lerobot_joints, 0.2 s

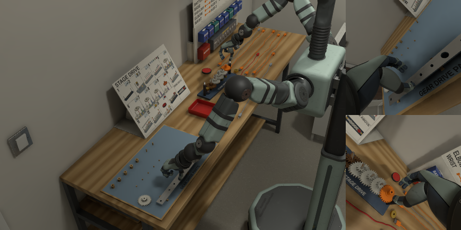R joints 140 24 21 108 28 5 -15, 560 -228 134, 0 0 -100, 100 -5 0, 30, tips 13 18 104, 20 60 105, 5 61 105, -8 34 56. L joints 146 47 -48 94 -31 -6 -47, 397 575 51, 0 0 -100, -100 -10 0, 39, tips 12 -13 104, 20 -64 105, 5 -65 105, -9 -35 51. Torso joints 744. Base. Camera -241 1445 1203, 46 -64 -62, -84 -53 -7
{"right_j1.pos": 139.6, "right_j2.pos": 24.4, "right_j3.pos": 21.4, "right_j4.pos": 107.6, "right_j5.pos": 27.9, "right_j6.pos": 4.6, "right_j7.pos": -14.7, "right_grip.pos": 37, "right_thumb_x.pos": 12.7, "right_thumb_y.pos": 18.3, "right_thumb_z.pos": 104.1, "right_index_x.pos": 19.7, "right_index_y.pos": 60.4, "right_index_z.pos": 105.5, "right_middle_x.pos": 5.5, "right_middle_y.pos": 60.8, "right_middle_z.pos": 105.0, "right_ring_x.pos": -8.2, "right_ring_y.pos": 33.8, "right_ring_z.pos": 55.8, "left_j1.pos": 146.0, "left_j2.pos": 46.9, "left_j3.pos": -48.3, "left_j4.pos": 94.4, "left_j5.pos": -31.4, "left_j6.pos": -6.5, "left_j7.pos": -46.8, "left_grip.pos": 49, "left_thumb_x.pos": 12.4, "left_thumb_y.pos": -13.0, "left_thumb_z.pos": 104.2, "left_index_x.pos": 20.0, "left_index_y.pos": -64.4, "left_index_z.pos": 104.8, "left_middle_x.pos": 5.1, "left_middle_y.pos": -65.3, "left_middle_z.pos": 105.3, "left_ring_x.pos": -8.6, "left_ring_y.pos": -34.8, "left_ring_z.pos": 50.7, "t1.pos": 744.3, "forward.pos": 0.0, "left.pos": 0.0, "turn_left.pos": 0.0}

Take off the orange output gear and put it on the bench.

{"right_j1.pos": 136.6, "right_j2.pos": 24.4, "right_j3.pos": 21.0, "right_j4.pos": 106.7, "right_j5.pos": 25.5, "right_j6.pos": 6.5, "right_j7.pos": -17.0, "right_grip.pos": 37, "right_thumb_x.pos": 12.9, "right_thumb_y.pos": 18.6, "right_thumb_z.pos": 104.5, "right_index_x.pos": 19.8, "right_index_y.pos": 60.5, "right_index_z.pos": 105.5, "right_middle_x.pos": 5.5, "right_middle_y.pos": 60.9, "right_middle_z.pos": 105.0, "right_ring_x.pos": -8.2, "right_ring_y.pos": 33.8, "right_ring_z.pos": 56.1, "left_j1.pos": 143.2, "left_j2.pos": 49.3, "left_j3.pos": -44.2, "left_j4.pos": 84.5, "left_j5.pos": -25.2, "left_j6.pos": -8.8, "left_j7.pos": -36.4, "left_grip.pos": 49, "left_thumb_x.pos": 12.4, "left_thumb_y.pos": -13.3, "left_thumb_z.pos": 104.2, "left_index_x.pos": 20.0, "left_index_y.pos": -64.7, "left_index_z.pos": 104.8, "left_middle_x.pos": 5.0, "left_middle_y.pos": -65.7, "left_middle_z.pos": 105.3, "left_ring_x.pos": -8.6, "left_ring_y.pos": -34.0, "left_ring_z.pos": 54.2, "t1.pos": 744.2, "forward.pos": 0.0, "left.pos": 0.0, "turn_left.pos": 0.0}
